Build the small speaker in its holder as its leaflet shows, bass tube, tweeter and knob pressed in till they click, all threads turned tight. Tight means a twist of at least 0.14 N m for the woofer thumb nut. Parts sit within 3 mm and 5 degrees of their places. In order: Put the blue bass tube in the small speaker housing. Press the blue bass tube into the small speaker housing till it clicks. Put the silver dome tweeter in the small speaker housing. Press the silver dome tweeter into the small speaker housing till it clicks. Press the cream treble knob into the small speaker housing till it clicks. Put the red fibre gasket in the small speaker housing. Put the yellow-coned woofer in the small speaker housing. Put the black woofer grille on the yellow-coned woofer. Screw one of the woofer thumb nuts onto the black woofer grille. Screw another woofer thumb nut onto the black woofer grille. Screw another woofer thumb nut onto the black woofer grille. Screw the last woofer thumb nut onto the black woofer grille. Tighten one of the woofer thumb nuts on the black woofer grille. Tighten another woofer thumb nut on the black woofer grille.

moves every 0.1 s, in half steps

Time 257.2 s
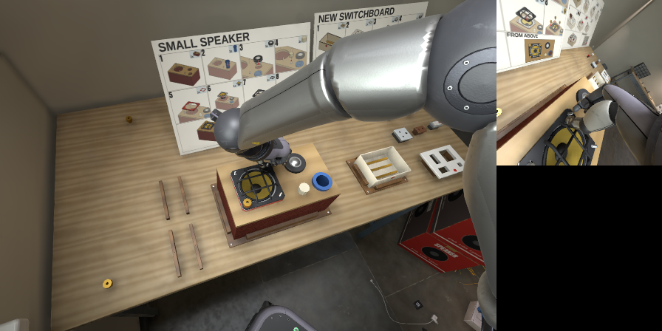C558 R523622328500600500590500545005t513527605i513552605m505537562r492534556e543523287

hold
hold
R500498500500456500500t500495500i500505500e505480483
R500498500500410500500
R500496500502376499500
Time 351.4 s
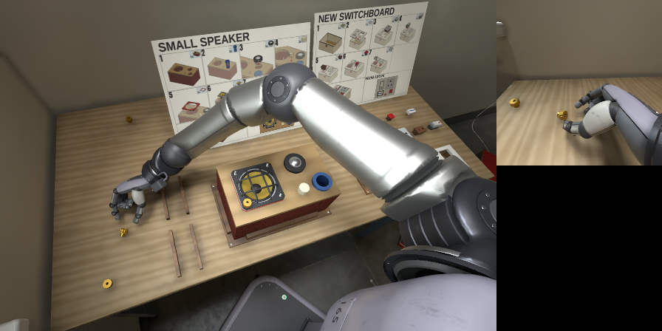C558 R442649301488571430401500517018t513518605i513561605m505536562r492534555e523568326

hold
hold
hold
hold
hold
R499498496502498499500
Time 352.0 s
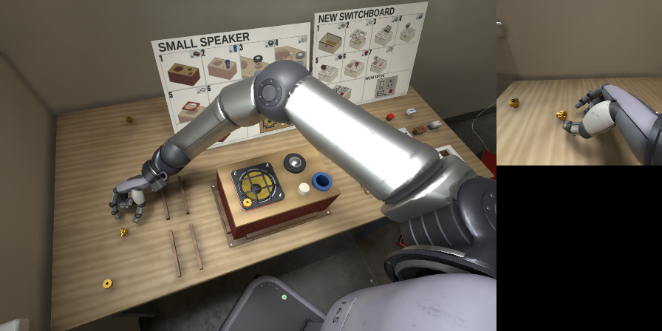C558 R442649302488571430402500517018t513518605i513561605m505536562r492534555e520565323

R496500489508498497500
R491504480516496496500
R490510472520496497500
R488516468523494498500
R491520469516496498500
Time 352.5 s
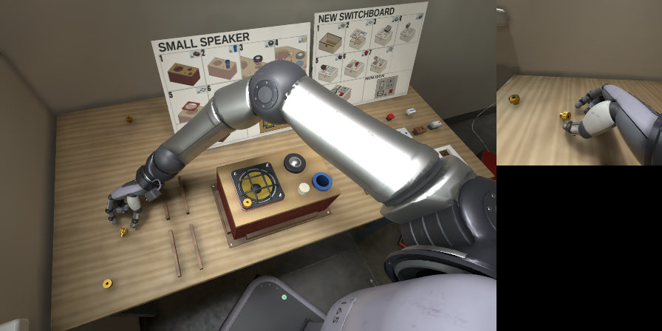C558 R440650298491577437401500515018t513518605i513561605m505536562r492534555e517564321

R495522474
R498516484
R500510489502500499500
R501502496
hold
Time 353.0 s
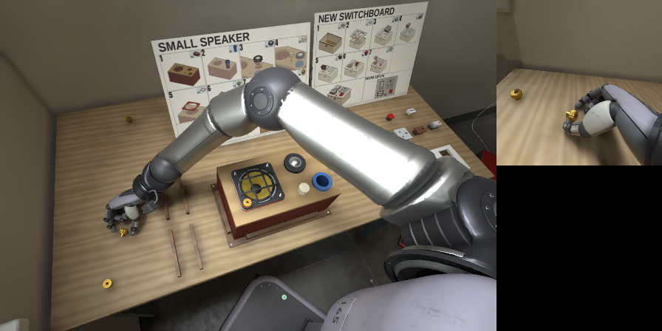C558 R439654295492580440401500514018t513518605i513561605m505536562r492534555e516565319

hold
Rt500505500i500496500
Ri500495500
Rt500505500i500495500
Rt500505500i500495500
Rt500504500i500495500
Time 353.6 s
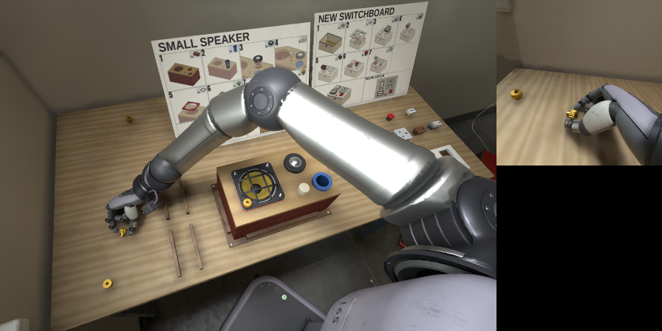C558 R439654295492580440401500514010t513523605i513556605m505536562r492534555e516565319

Rt500503499i500496499
Rt500508498i501491498m500500499r500500498
Rt501513496i502487496m500500497
Rt501514496i502487496r500500497
Ri502487496m500500497
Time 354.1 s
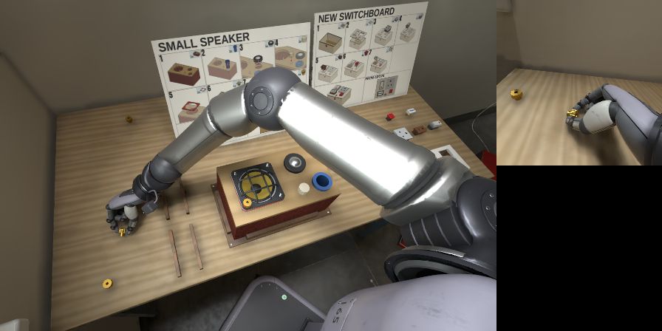C558 R439654295492580440401500514005t513527604i513552605m505536559r492534553e516565319

Rm500500497r500500498
Rt501513496r500500498
Ri502488496m500500497r500500498
Rt501511497i502490497r500500498
Rt501509497i502492497m500500498r500500498
Rt501507498i501493498m500500498r500501498
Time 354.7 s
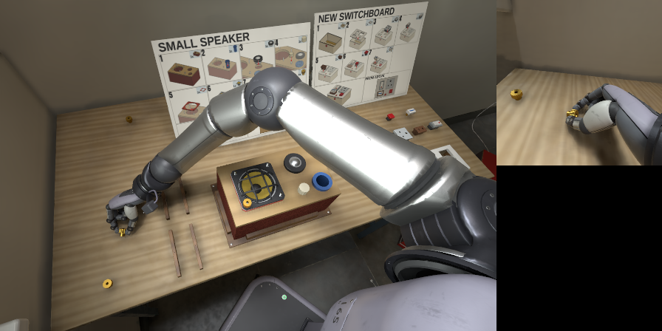C558 R439654295492580440401500514005t513527604i514552605m505537555r492534549e516565319

R499498498t500505499i500495499m500501499
R499490496506500500500t500507498i500493498
R499482496515500499500t501510497i501489496r500501499
R500480494528500496500t501508498i501492497m500500499
R502484493538500494500i501493498
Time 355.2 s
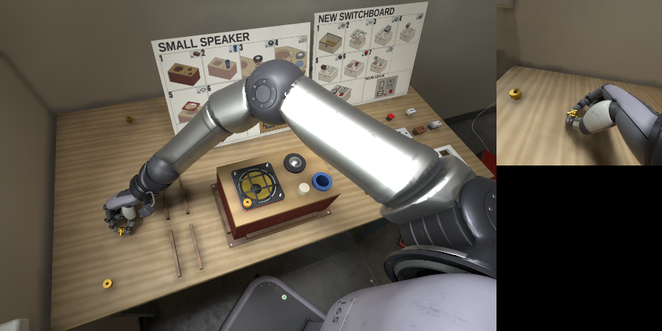C558 R439652295493585448401500514005t513527604i513552605m505537553r492536547e516562320

R501486491547500494500t501510497i502491497
R501490491549500493500t501514496i502487496
R499490492550500492500t501513496
R499492492550500492500
R499490492550498492500t501509497i502490497m500501500
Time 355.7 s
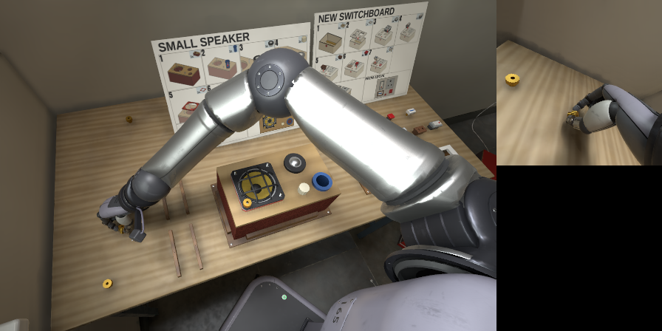C558 R439651295497598480401500514002t513529604i513549605m505537553r492536547e516558319

R499492492550498492500t501507498i501493498
R501494491550500492500t499493502i499507502m500499510r500498508e470480458
R501494491551500494500t499493502e468484454
R502494493545500494500e472488457
Rm500500502
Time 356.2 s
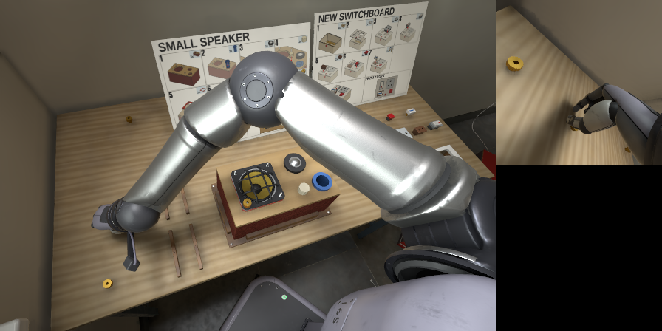C558 R439650295502599514401500513004t513528604i513551605m505536562r492534555e511554311

hold
hold
hold
hold
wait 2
R502490499494500500500t500491500i499509500
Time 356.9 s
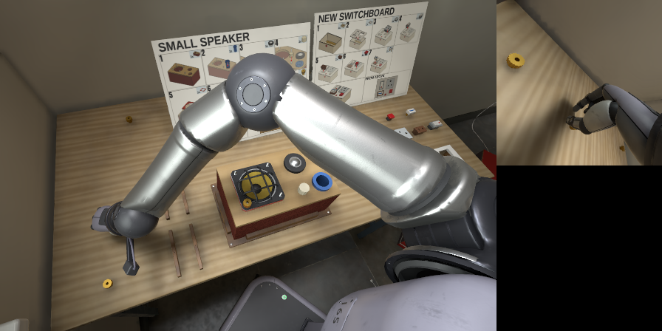C558 R440649295503598517401500514004t513527604i513552605m506536562r492534555e510553309

R501480504486500503500
R504478511476502504500
R507482519466502506500i500503500
R508490527460502506500
R508496533456502508500
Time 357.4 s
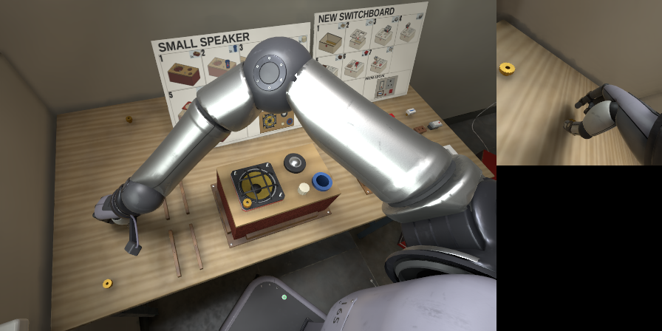C558 R440646298500600497401500515017t513519604i513560605m506536562r492534555e514552316

R508502533456502508500
R510504533454502508500
R509504531454500508500
R508502533454502508500
R505500532456502508500e486498486
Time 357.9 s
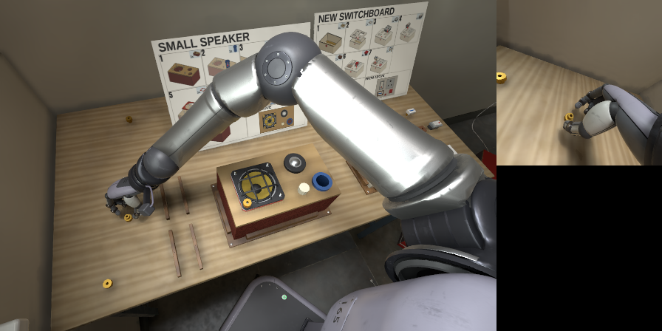C558 R442647304494594465401500516017t513518604i513560605m506536562r492534555e519553321

R507500530460502506500e488508490
R507500525466500506500e495516498
R507502519472500506500e501520504
Re499516503
hold
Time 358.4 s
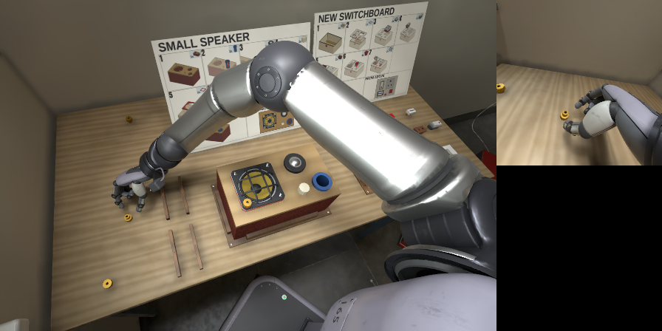C558 R443647308491584447401500516017t513518604i513560605m506536562r492534555e517556320

R502498499
hold
R502498499499500498500
hold
hold
hold
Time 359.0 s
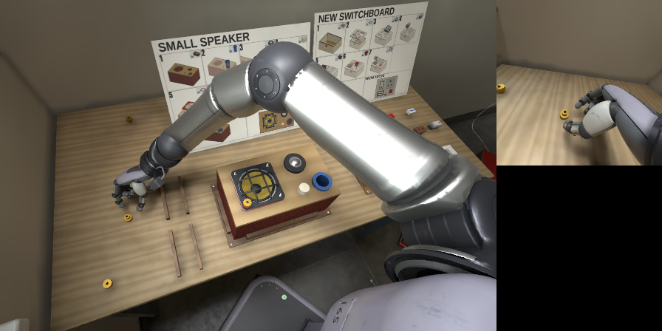C558 R443647308491584446401500516017t513518604i513560605m506536562r492534555e517556319

hold
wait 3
R491516488
R482532479501500502500
R482540475
R487536475
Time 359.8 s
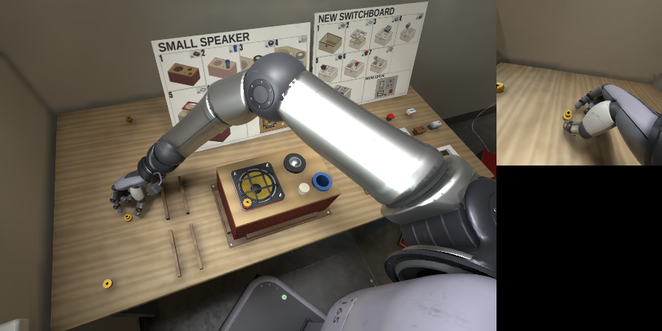C558 R441651306491584446401500516017t513518604i513560605m506536562r492534555e515560318

R494524483
hold
R501504496500502500500
R501500497
hold
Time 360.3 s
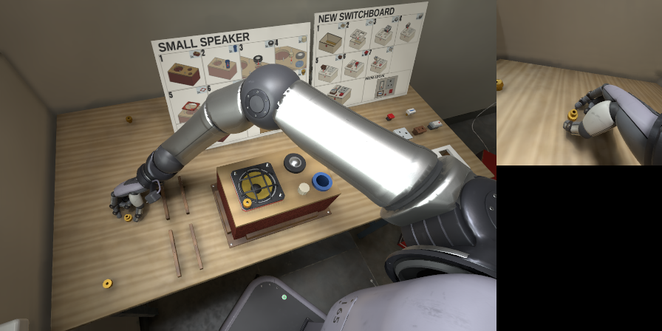C558 R440654304491584446401500517017t513519604i513560605m506536562r492534555e515563318

hold
Rt500499500
hold
Rt500499501
hold
Rt499499501
hold
Rt499498500
hold
Rt499506500i500495500
hold
Ri500495500
